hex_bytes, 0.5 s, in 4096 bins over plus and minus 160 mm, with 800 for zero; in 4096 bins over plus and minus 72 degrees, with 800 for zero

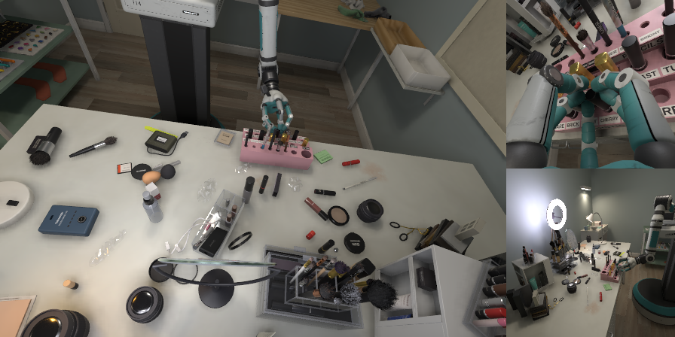R 179 583 621, 19 35 -92, -6 94 34, 21, tips 0 -17 143, 14 -5 142, 14 13 144, -14 13 144, -14 -5 142. Base. Camera 661, 12 80 59, 99 -14 0

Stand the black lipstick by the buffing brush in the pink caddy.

800800800800800800B3580076C82F8AB7CF83E86F8AE83E7928AF83E7567C983E800800800
